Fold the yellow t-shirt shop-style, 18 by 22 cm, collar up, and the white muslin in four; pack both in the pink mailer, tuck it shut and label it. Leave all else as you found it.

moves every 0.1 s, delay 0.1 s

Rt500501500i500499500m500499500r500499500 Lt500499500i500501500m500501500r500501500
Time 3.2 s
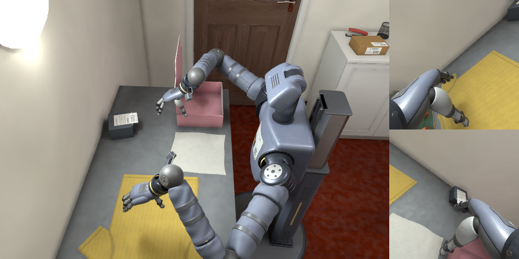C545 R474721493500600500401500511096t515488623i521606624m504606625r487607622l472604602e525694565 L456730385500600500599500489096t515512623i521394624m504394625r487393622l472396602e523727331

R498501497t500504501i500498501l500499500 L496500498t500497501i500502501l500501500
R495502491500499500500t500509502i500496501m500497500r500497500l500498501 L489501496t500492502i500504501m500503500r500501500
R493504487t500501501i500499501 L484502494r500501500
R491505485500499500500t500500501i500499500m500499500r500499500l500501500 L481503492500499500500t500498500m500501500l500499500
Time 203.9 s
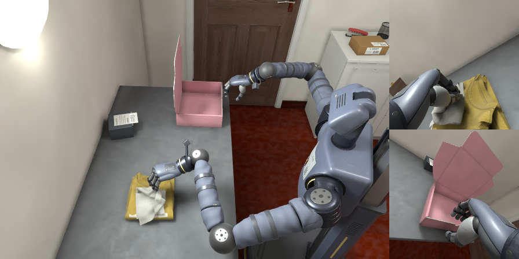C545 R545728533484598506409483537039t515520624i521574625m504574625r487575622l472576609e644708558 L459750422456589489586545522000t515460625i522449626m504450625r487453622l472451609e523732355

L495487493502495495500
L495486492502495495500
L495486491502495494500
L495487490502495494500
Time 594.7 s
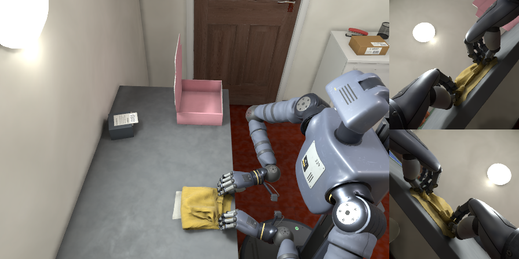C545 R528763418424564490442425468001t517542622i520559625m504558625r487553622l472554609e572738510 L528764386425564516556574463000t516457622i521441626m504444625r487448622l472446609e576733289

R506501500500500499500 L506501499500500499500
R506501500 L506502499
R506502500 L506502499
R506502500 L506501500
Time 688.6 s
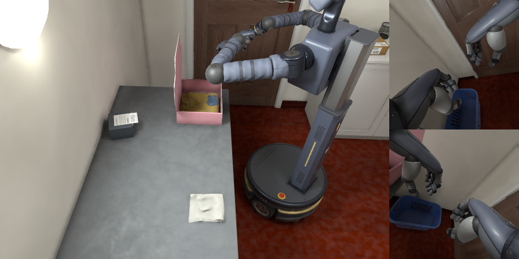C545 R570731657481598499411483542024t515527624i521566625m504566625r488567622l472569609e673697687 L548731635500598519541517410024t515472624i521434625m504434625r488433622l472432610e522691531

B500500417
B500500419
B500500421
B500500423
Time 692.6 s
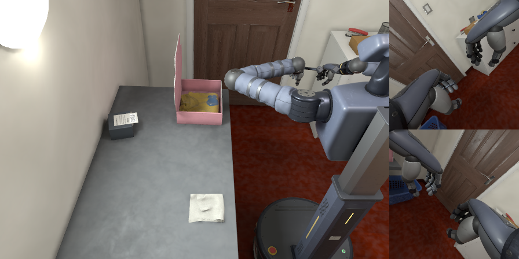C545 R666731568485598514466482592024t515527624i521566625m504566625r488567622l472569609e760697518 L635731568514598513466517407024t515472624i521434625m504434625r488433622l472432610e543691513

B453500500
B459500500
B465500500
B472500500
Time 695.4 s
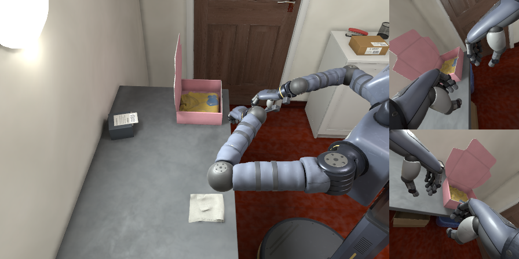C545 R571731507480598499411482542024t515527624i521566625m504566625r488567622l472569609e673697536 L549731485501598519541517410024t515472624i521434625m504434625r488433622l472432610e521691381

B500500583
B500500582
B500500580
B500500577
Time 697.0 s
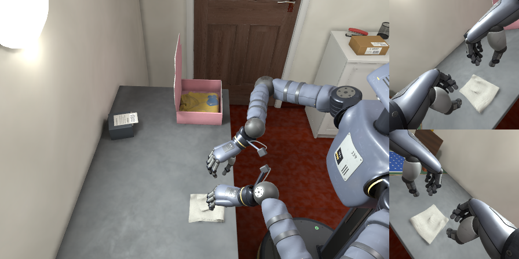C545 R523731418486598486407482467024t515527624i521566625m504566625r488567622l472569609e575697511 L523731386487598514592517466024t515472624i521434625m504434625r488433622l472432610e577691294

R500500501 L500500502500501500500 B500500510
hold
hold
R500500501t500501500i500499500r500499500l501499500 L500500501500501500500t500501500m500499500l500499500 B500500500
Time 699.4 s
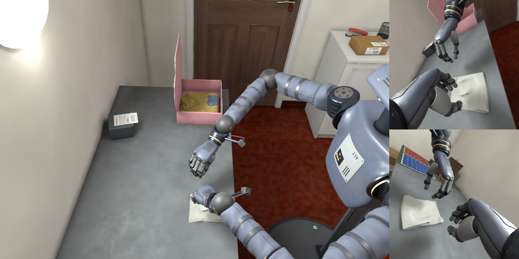C545 R506748431477592470442462428011t515534624i521560625m504561625r488562621l472564609e582694520 L512750396500600506543505410035t514478624i521428626m504428625r487428622l472426610e568694308

R492511503498493502500t500499500 L497519508497508500500
R493510502499494502500 L497517507497507500500
R496506501499496502500 L499510505498504501500
Re500502499
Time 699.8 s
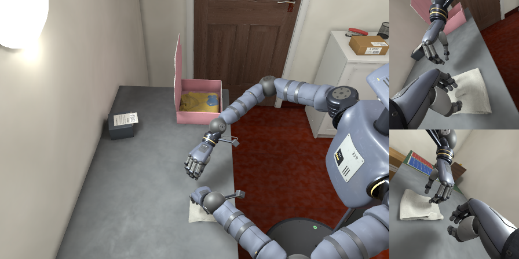C545 R502753432478591465450459424012t515534624i521560625m504561625r488562621l472564609e582702518 L511759400501600501531500405035t514478624i521428626m504428625r487427622l472426610e566699316

L501500499500500500500
L500499499
hold
L500500500
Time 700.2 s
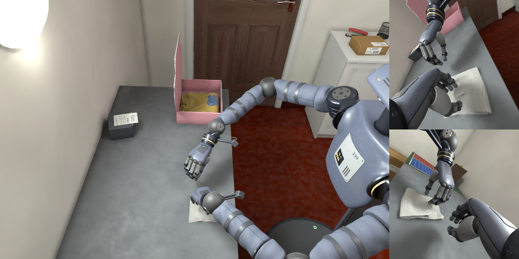C545 R502753432477591464452458423012t515533624i521561625m504561625r488562621l472564609e582703517 L511760400500600500530500405035t514478624i521428626m504428625r487427622l472426610e566699317

L500503500
L500506500
L500507500
L500508499
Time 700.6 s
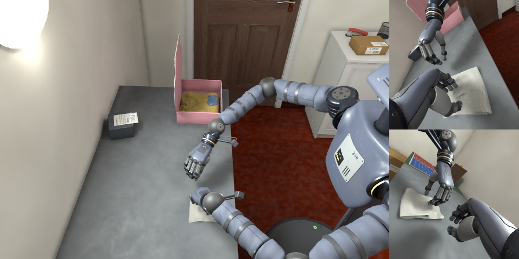C545 R502753432477591464452458424012t515533624i521561625m504561625r488562621l472564609e582702517 L511761400500600500530500405035t514478624i521428626m504428625r487427622l472426610e566700317

L500508499
L500507500
L500504500
hold
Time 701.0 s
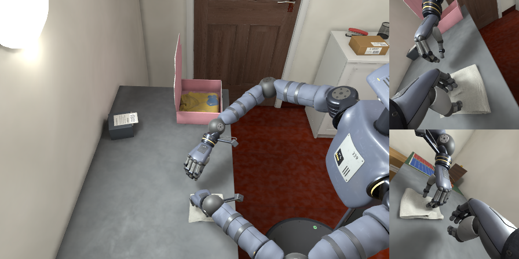C545 R502753432477591464452458424012t515533624i521561625m504561625r488562621l472564609e582702518 L510764400500600500530500405035t514478624i521428626m504428625r487427622l472426610e566701317

hold
Lt501497500i500502500m500501500r500506500l500506500
Lt501491498i499505499m500503499
Lt501487497i499507498m500504499r500506500
Lt501490498i500506499m500504499l500503499
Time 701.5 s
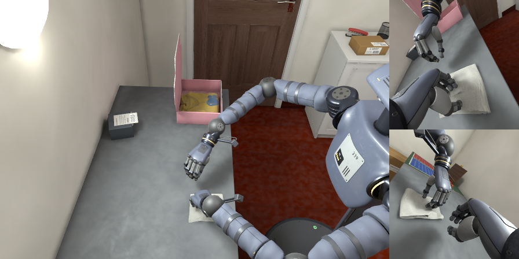C545 R502753432477591464452458424012t515533624i521561625m504561625r488562621l472564609e582702518 L510765400500600500530500405030t515475624i521430625m504429625r487432622l472430610e566702317

Lt501489497i500506499m500504499r500502500
Lt501491498i500505499m500504499r500502500l500502500
Lt499508502i500497501m500499501
Lt499504502i500499501m500500501r500503500l500502500
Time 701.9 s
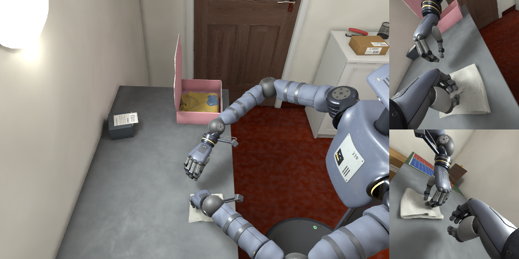C545 R502753432477591464452458424012t515533624i521561625m504561625r488562621l472564609e582702517 L510765400500600500530500405010t516461621i521438624m504434624r487435622l472434609e566702317

Lt500497500i500503500m500502500l500502500
Lt501491498l500502500
Lt499505502i500499501m500502501r500498500l500499500
Lt499503502i500499501m500500501r500502500l500502500
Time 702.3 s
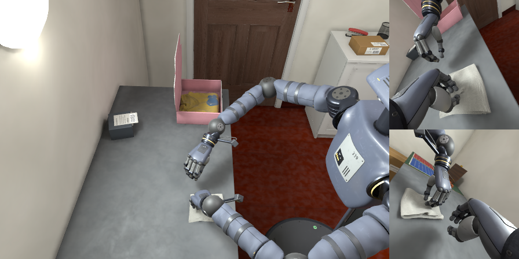C545 R502753432477591464452458424012t515533624i521561625m504561625r488562621l472564609e582702517 L510765400500600500530500405008t516461622i521440624m504436624r487438622l472436609e566702317

Lt500497500i500502500m500502500l500503500
Lt500505501i500499500m500501500r500499500l500498500
Lt500502501i501500500r500503500l500503500
Lt500498500i500502500m500502500r500504500
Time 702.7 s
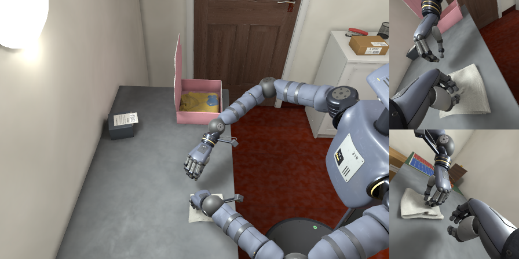C545 R502753432477591464452458424012t515533624i521561625m504561625r488562621l472564609e582702517 L510765400500600500530500405009t516462623i521440625m504437625r487439622l472437609e566702317

Lt501489497i500506499m500503499
Lt501484494i499508497m500505498l501502500
Lt500502500i500499500m501500500l500502500
Lt500501500i500499500m500501500r500501500
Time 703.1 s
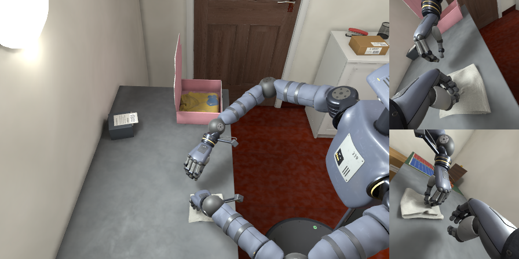C545 R502753432477591464452458424012t515533624i521561625m504561625r488562621l472564609e582702517 L510765400500600500530500405000t516456621i521444624m504440624r487443622l472440609e566702317

Lt501496499i500503500m500501500l500501500
Lt501489496i500506498m500503499
hold
Lt501493497i500505498m500502499r500501500l500501500
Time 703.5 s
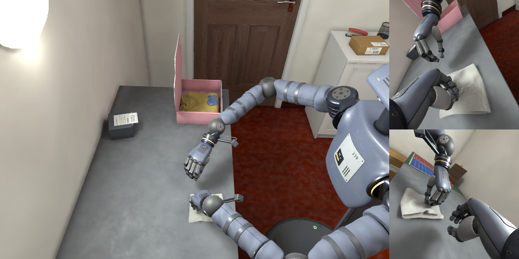C545 R502753432477591464452458424012t515533624i521561625m504561625r488562621l472564609e582702517 L510765400500600500530500405000t516454621i521444624m504441624r487444622l472442609e566702317

Lt501494498
hold
Lm500501500
Li499506498
Lt501494497m500501500r500501500l500501500
Lm500501500
hold
Lt501494498
L501499500
L501498500i500507498m500501500
L500496500t501493497
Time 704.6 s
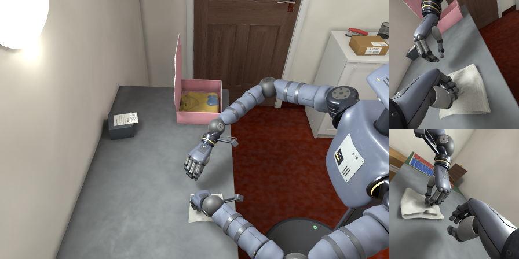C545 R502753432477591464452458424012t515533624i521561625m504561625r488562621l472564609e582702517 L511764400500600500530500405000t515452620i521443624m504444623r487445622l472444609e566702317

L500495500r500501500l500501500
L500495500i499507498m500501500e498494499
L500495500
L500495500t500507504i500501501m500500502r500504500l500504500
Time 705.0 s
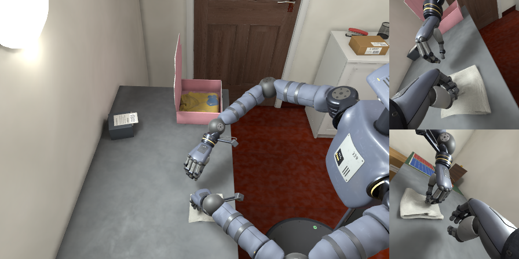C545 R502753432477591464452458424012t515533624i521561625m504561625r488562621l472564609e582703518 L511763400500600500530500405000t515452621i521444625m504445624r487446622l472444609e566700317

L500496500t500506504i500503501m500502502r500506500l500505500
Lt500504503i500504500m500503501r500506499l500505500
Li500505500r500500499l501500500
R500500499t500499500i500501500m500501500r500501500 L500499499500499500500t500498499i500502499m500500499
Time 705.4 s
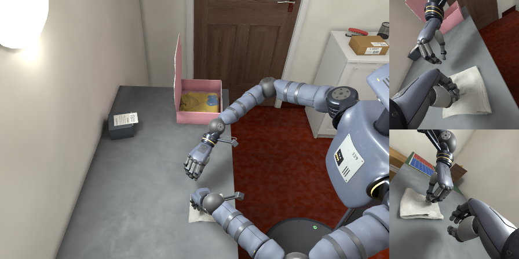C545 R502753432477591464452458424012t515533624i521561625m504561625r488562621l472564609e582703518 L511761400500600500530500405000t515458624i521446626m504446626r487452622l472449609e565699317

R501500497501498499500 L499495497499495500500t500500499i500500499r500495500l500496500
R501499495502496499500t500497500i500502500m500502500r500502500l500502500 L498491495498492499500t500504500i500496500m500496500r500493501l500495500
R501499494503495499500t500498500 L497490494498491499500t500507500i500495500m500494500r500491500l500495500
R501500494503495498500t500497500i500503500m500502500r500502500l500503500 L497491493498490499500t500507500i500495500r500493500l500494500
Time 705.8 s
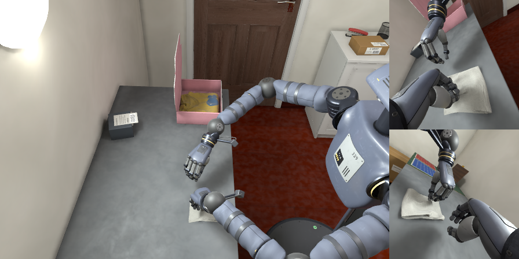C545 R502753431479591465453459421015t515532624i521562625m504562625r488563621l472564609e581702517 L510759399501600499536498407000t515459624i521445625m504446625r487447621l472446609e565697316

R501501494503495498500i500502500 L497493495498489499500t500506500i500496499m500495500r500495500l500493500
R501500494503495499500t500498500i500502500m500502500r500502500l500502500 L496496496497489499500t500505500i500495500m500496500r500496500l500493500
R502500493503495499500m500502500 L497498497497489498500r500497500
R502500493503495498500t500498500i500502500m500503500r500502500l500502500 L497499498497488498500t500504500i500496500m500497500r500496500l500496500
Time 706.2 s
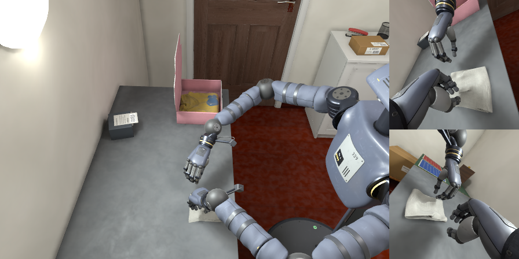C545 R503753428484593468459464416020t515529624i521564625m504564625r488565621l472567609e579702514 L508756396503600495551495414012t515467624i521440625m504439625r487439622l473437609e565694314

R501500493504495498500m500502500 L496499497497488498500i500498500
R501500492504495498500t500497500i500502500m500502500r500502500l500502500 L496499497497488498500t501503500i500497500m500497500r500497500l500497500
R502501492504495498500 L496500497498488497500e496493506
R502502493504495499500t500498500i500502500m500502500r500502500l500502500 L496500498498488497500t500503500i500497500m500497500r500497500l500497500
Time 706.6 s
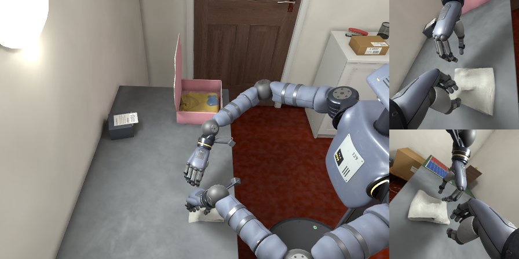C545 R503753425489595472465470412024t515527624i521566625m504567625r488567621l472569609e575701510 L507756395507599492565489425020t515471624i521436625m504436625r487435621l473433609e564691316

R502502493504495499500 L496499499498488497500r500498500
R502502493504495499500t500498500i500502500m500502500r500502500l500502500 L497500498498488497500t500503500i500498500m500497500r500497500l500497500
R501501492504495499500m500501500 L496500498498488497500
R501502493504495498500i500502500m500501500r500502500l500502500 L496500498498488496500t500502500i500498500m500498500r500498500l500498500
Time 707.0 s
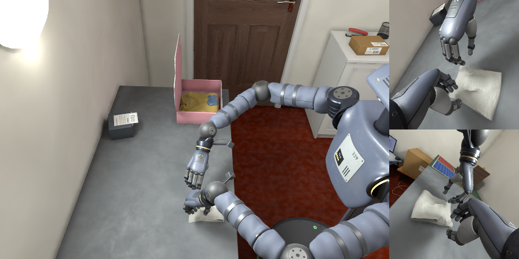C545 R504754422492597477471476407028t514525624i521568625m504569625r488569621l472571609e572700507 L506756394514599491577484439025t515473624i521433625m504433625r487432621l473430609e563689318

R502503493504495498500i500501500 L496500499498488496500
R502503493504495499500t501499500i500501500m500501500 L495499499499488496500t500502500i500498500m500499500r500499500l500499500
R502503493504495500500 L496499499499489496500
R502503494504495499500t500498500i500501500m500501500r500501500l500501500 L496500499499489496500m500499500r500499500l500499500
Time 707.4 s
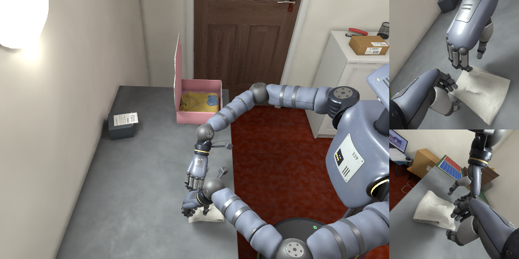C545 R505756419496598482478482404031t515524624i521570625m504570625r488571622l472573609e569699502 L504756393522597492586477455029t515475624i521431625m504431625r487430622l473428609e561689322

R502503494504496499500 L496500500499489496500
R501503494504496499500i500501500m500501500 L496500500499490496500
R502503494504496500500 L497500500500491497500
R501502495503497500500 L497500500500492498500
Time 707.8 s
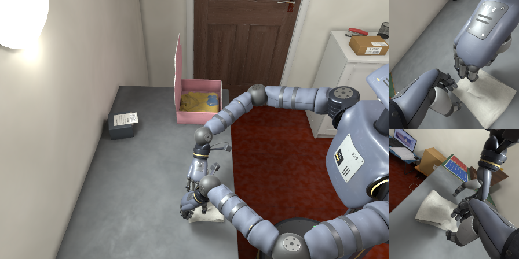C545 R506757417498599488485488402034t515522624i521571625m504571625r488572622l472573609e566698498 L502756393529596495591471470031t515476624i521430625m504430625r487429622l473428609e560689325

R501501498
L500499500500499499500
hold
hold
